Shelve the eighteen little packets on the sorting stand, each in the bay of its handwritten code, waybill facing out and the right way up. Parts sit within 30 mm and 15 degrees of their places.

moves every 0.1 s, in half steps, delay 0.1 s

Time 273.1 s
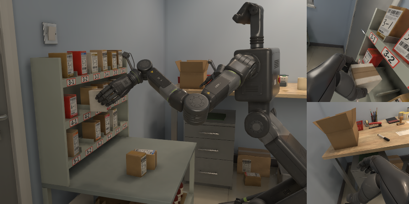C511 R589568753434564539551500586075t515502624i521592625m504592625r487592622l473590609e673580712 L445551544423561518523499597050t515488625i521424625m504423625r487424621l472426610e540558513

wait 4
L501498502
hold
L501496502
L501496502
hold
L496498501500498500500
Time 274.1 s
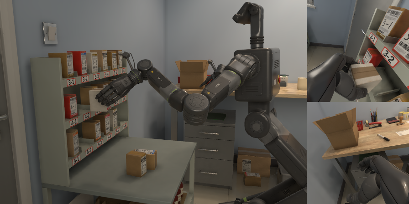C511 R589568753434564539551500586075t515502624i521592625m504592625r487592622l473590609e673580712 L445551544422560519523500597050t515488625i521424625m504423625r487424621l472426610e540558513

L479500505501494502500
L457502510499492503500
L442500516499492503500
L437500519
L439498519500498500500
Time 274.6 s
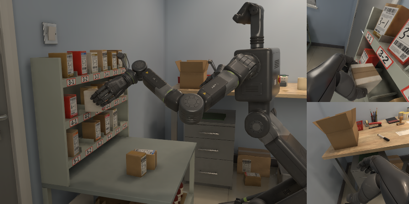C511 R589568753434564539551500586075t515502624i521592625m504592625r487592622l473590609e673580712 L438551546421560515519500598050t515488625i521424625m504423625r487424621l472426610e535559520

L445498519
L454498514
L460498514e479488531
L469500508
L475504508
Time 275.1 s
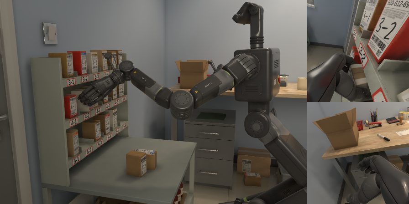C511 R589568753434564539551500586075t515502624i521592625m504592625r487592622l473590609e673580712 L425552550421560514518500598050t515488625i521424625m504423625r487424621l472426610e528557532

L487508505
L494508502
hold
L502502499
hold
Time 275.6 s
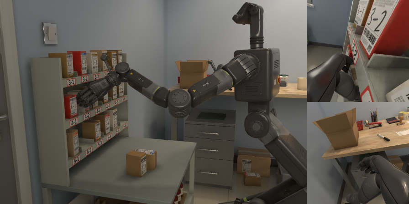C511 R589568753434564539551500586075t515502624i521592625m504592625r487592622l473590609e673580712 L421553551421560514518500598050t515489625i521424625m504423625r487424621l472426610e527557534

hold
L502500499t500488499i500506499m501502500r500502500
Lt500496500i500502500m500501500r500501500
L502498499t500501500i500499500m500499500r500499500l500499500
Lt500501500i500499500r500499500l500498500
Lt500501500i500498500m500498500r500498500l500497500
L500496500t500502500i500497500m500497500r500497500l500497500
Lt500505500i500493500m500493500r500492500l500493500
L504496501t499509499i500488500m500488500r500487500l500487499
L521500495t500513500i500484500m500484501r500484500l500483497
